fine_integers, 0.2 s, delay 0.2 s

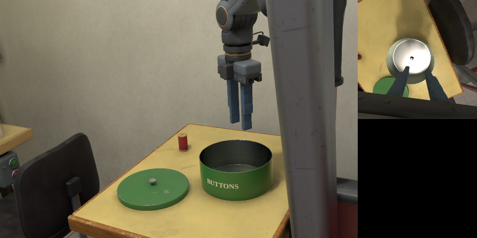R 373 485 192, 0 0 -100, -58 -82 0, 45. Camera -600 71 629, 79 49 -37, 49 -87 -9
37344,48463,19168,-29941,9485,12,4498

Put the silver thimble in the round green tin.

done
